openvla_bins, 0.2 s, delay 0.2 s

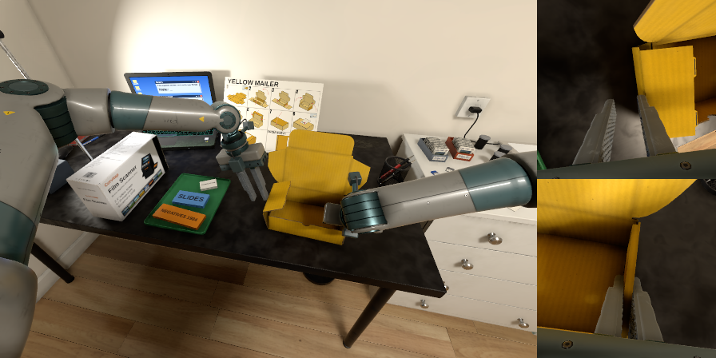R 221 130 674, 16 26 95, 97 15 -21, 9. L -29 51 697, 31 78 54, 91 -9 -40, 30. Base. Head 12 40. Camera 559, 0 -77 -64

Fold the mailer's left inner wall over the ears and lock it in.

128 128 128 128 128 128 1 123 128 130 123 138 114 108 128 128 128 128 128
